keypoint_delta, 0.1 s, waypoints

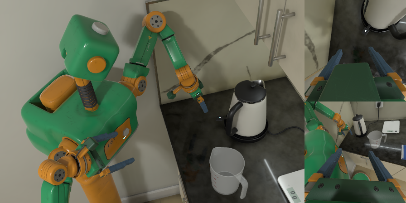R -177 820 588, 60 51 62, 51 36 -79, 80. L 76 1075 971, 24 95 22, 47 8 -88, 80. Camera 1213, -8 73 68, 99 11 0

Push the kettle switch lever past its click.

R501500500501500500501500500 L496497500496500504499500496
